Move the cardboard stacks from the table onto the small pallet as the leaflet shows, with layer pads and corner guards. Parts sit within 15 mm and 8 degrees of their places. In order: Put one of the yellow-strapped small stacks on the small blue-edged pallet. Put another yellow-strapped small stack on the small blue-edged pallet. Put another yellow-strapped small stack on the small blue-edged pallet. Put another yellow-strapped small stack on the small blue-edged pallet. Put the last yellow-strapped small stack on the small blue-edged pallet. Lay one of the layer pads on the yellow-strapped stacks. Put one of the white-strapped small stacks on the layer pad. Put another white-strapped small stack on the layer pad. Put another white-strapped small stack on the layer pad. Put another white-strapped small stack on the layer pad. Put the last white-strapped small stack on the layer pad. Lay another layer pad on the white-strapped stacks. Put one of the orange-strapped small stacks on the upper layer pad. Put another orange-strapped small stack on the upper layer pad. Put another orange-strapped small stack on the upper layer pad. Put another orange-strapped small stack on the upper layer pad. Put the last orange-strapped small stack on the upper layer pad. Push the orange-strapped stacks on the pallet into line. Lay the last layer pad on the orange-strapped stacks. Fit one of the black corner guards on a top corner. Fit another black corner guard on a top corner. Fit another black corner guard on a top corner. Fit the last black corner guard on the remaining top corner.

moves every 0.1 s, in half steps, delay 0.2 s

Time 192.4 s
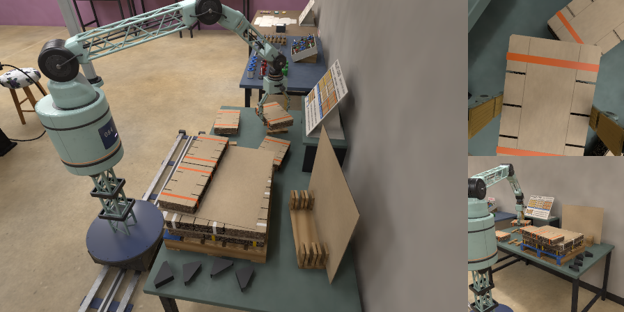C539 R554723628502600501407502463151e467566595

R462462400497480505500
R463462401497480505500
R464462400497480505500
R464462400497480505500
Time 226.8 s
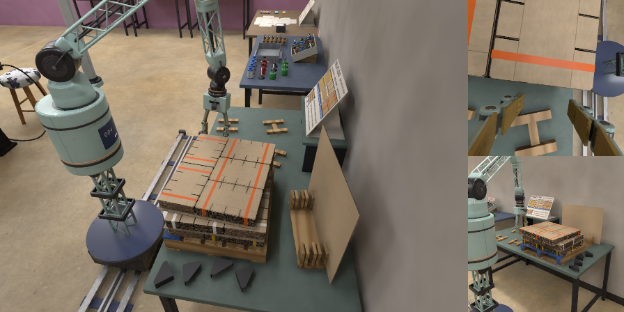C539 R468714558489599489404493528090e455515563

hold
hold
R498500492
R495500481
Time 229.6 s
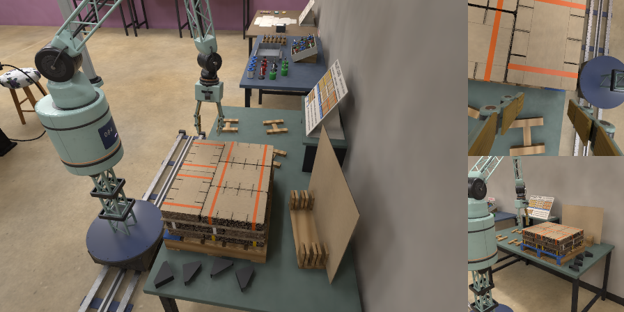C539 R463693547492599488402494518090e443496554

hold
hold
hold
B500496500
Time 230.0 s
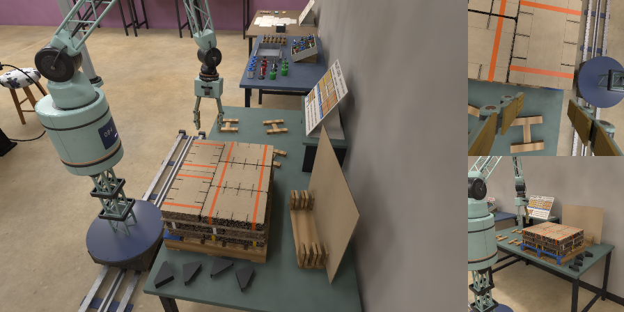C539 R463690547491599488402494518090e439492553

B500486500
R501500498 B500473500
B500460500
B500450500
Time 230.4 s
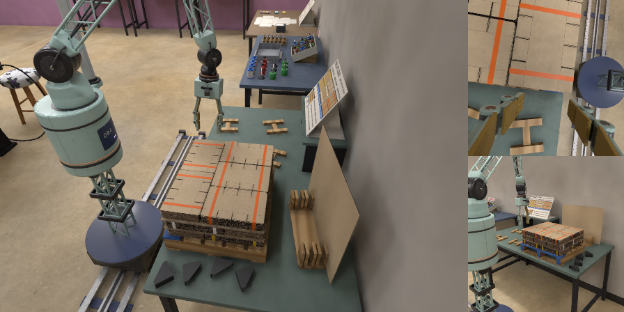C539 R462690543491599487402493518090e439492551

B500444500
B500443500
B500446500
B500453500
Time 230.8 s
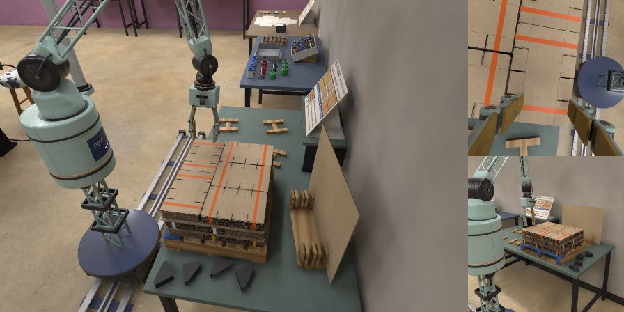C539 R459690522491599487402493518090e436492531

B500462500
B500475500
B500489500
hold
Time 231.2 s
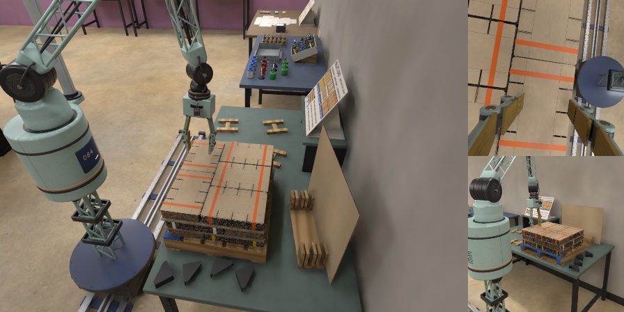C539 R455690503491599488402493518090e432492510

hold
hold
hold
hold
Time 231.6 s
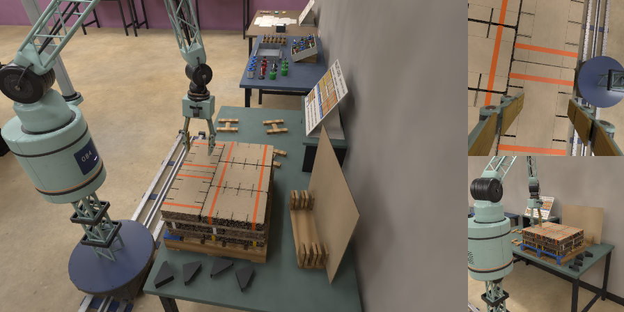C539 R455690502491599488402493518090e432492508

R500486500
R500470500502498501500
R500448500506492501500
R500434500512484503500
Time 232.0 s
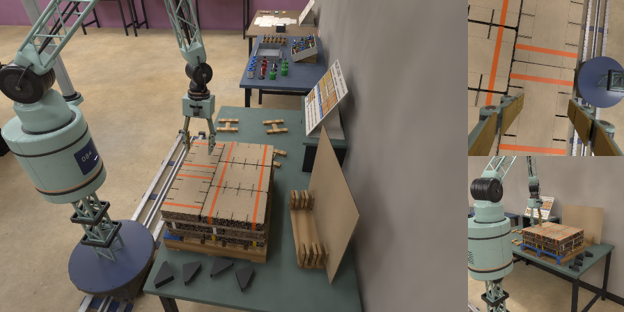C539 R456688502491599488402493518090e431492508

R498428499518478506500
R498430499519476507500
R502432501521474508500
R499428502523472509500
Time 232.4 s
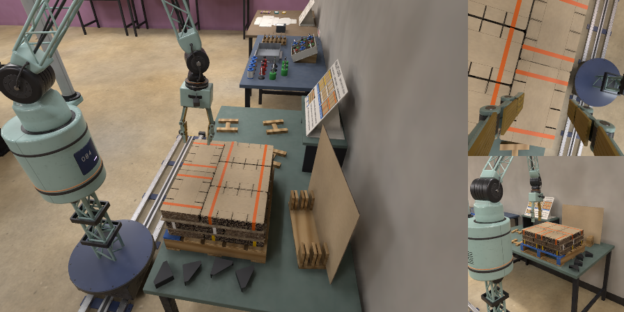C539 R455674502490599495401490504090e422481503

R499422502525470508500
R500420500527470509500
R500420500526470511500
R500424500526468511500
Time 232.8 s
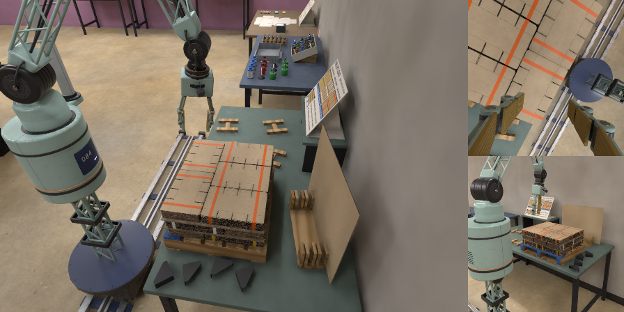C539 R455658502486599508403487481090e412472495

R500424500524468510500
R500422500524470510500
R500422500526470511500
R503424499526470511500
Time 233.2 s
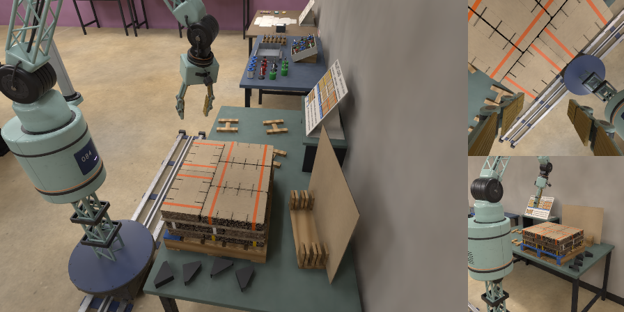C539 R455641502477595520411487457090e404467488

R507428497526470511500
R510434494526468511500
R521442489526468511500
R532450486524470510497
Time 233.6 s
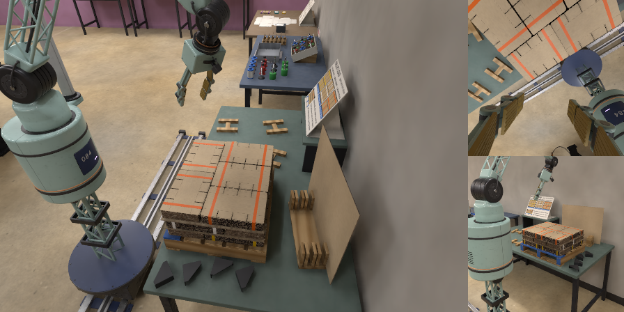C539 R456624502466589530423492436090e401465484

R536460482520468510500
R539476481514466508500
R544488482506464506497
R547494479501462503494
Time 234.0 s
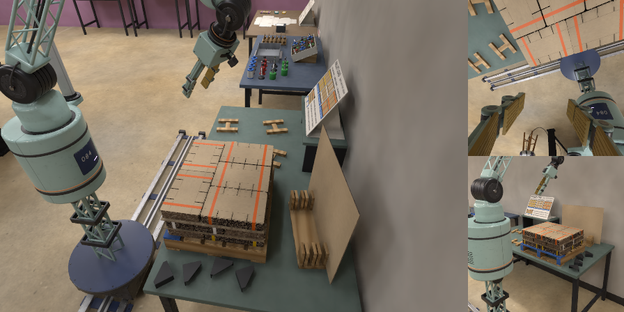C539 R463614499455583533441500419087e408470481

R556502473499462502500
R566512467499460502496
R575520464499460502500
R580522464499460502497
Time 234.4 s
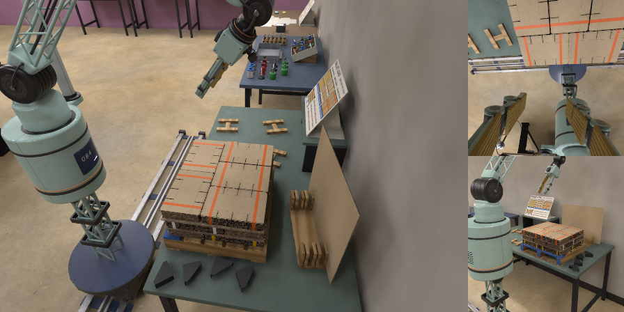C539 R474613494446582521465501406078e419478483

R582524460497460501500
R585526460497460501496
R584526461497460501500
R583526459497460498497
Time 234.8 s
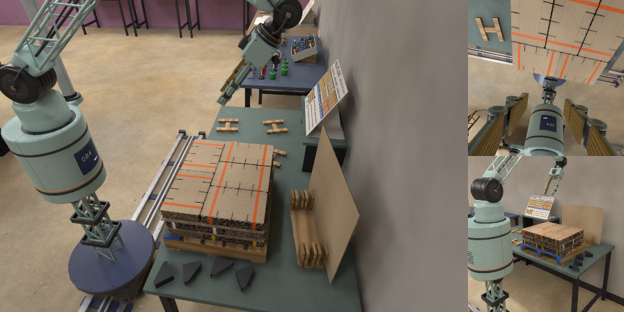C539 R491617486442581505493501400072e433493486

R583526459497458498500
R583524459497458498496
R585526460497458498500
R585526460497458498497
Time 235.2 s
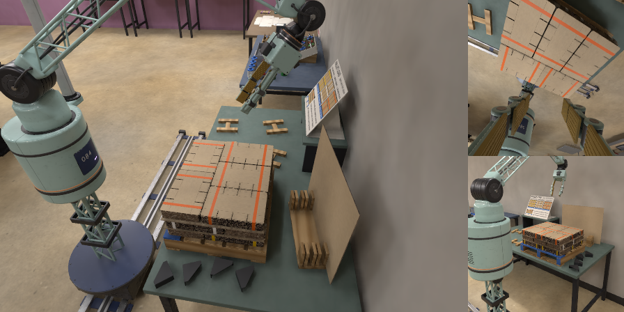C539 R509621477442581488522501402065e446509489

R585526460497458498500
R585524460497458498496
R585524460495458497500
R585524460495458497497
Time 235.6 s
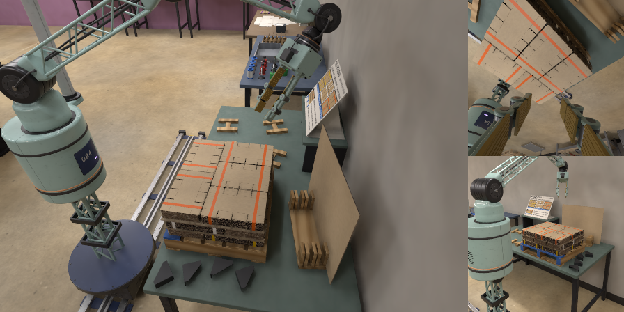C539 R527625469448581473549502413058e455525491

R585524460495458497500
R586526458495458497496
R585526460495458497500
R586524461495458497497
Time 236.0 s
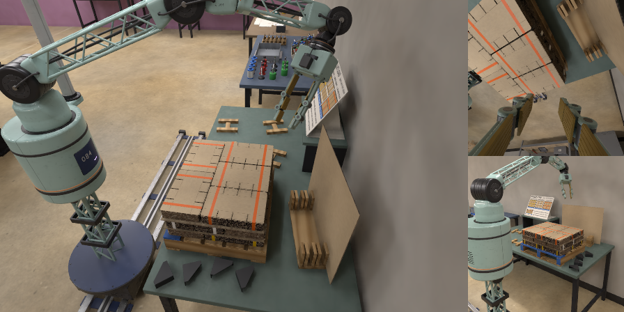C539 R545630461458581459571502430051e462541493

R589524460495456497500
R587524459495456497497
R585522460496458495500
R583522463496460495496
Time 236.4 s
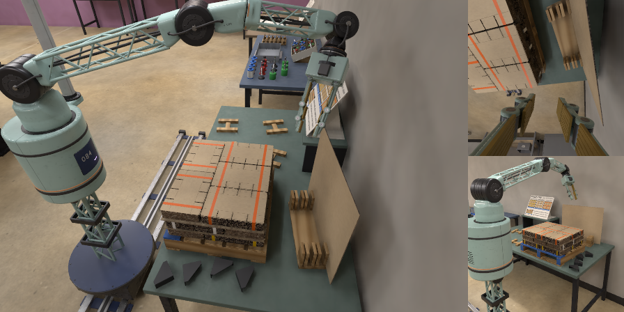C539 R562634453471581449589502454044e468557494

R570518469496462495500
R553516478495460497500
R543514483498466496500
R545520483499476495500
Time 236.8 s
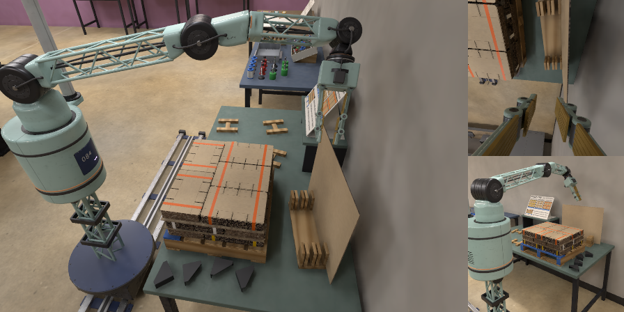C539 R577639446486581443598502479040e470568493

R544530482500484496500
R529534487499488497500
R515522495499490497500
hold
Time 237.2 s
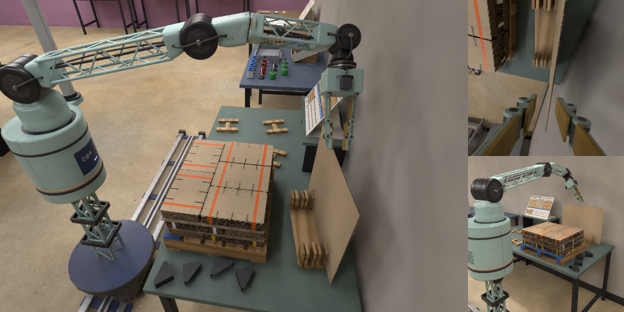C539 R585643443495581442600501494040e470567492

hold
hold
hold
hold
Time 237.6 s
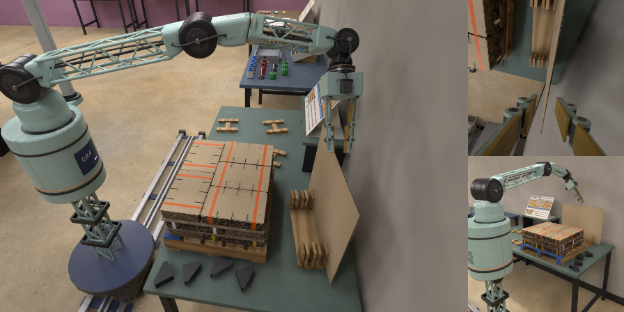C539 R586645442498581441600501497040e470566492

hold
hold
R502500501
hold
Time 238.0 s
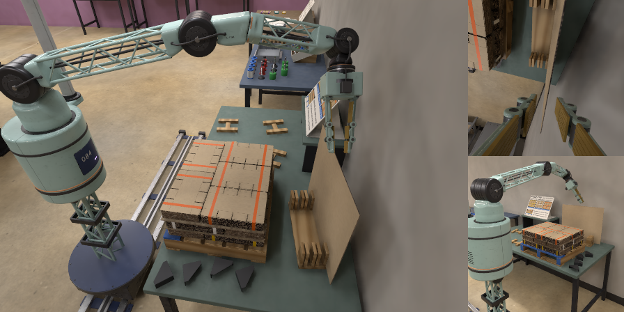C539 R586645442498581441600500497040e470565492

hold
hold
R498508499
R497520501
R499534502
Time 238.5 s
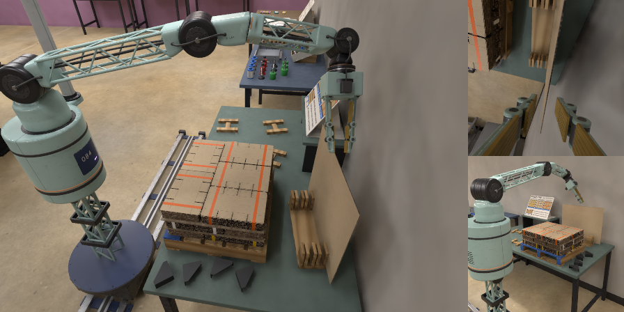C539 R586645443498581441600500497040e470566492

R502544501
R500552500
R498552499
R500540500
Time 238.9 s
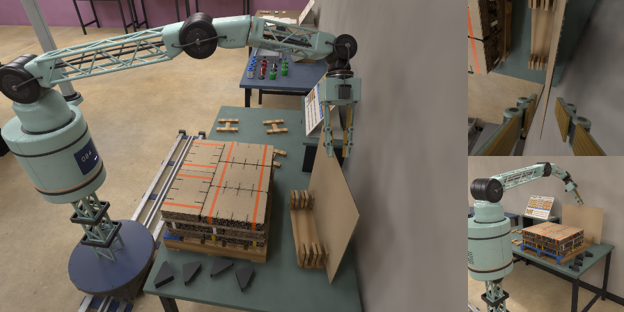C539 R586652443498581441600500497040e470568492

R502524501
R500510500
hold
hold
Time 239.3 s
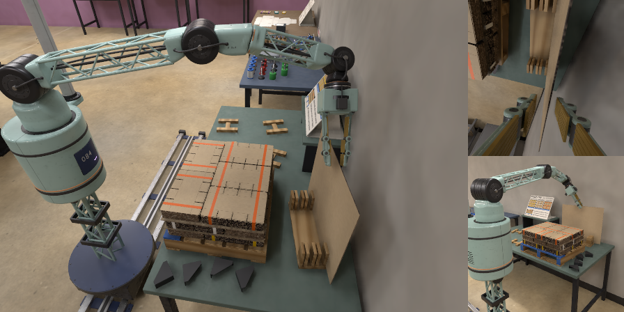C539 R586660443498581441600500497040e471571492

hold
R500500500500500500460
hold
hold
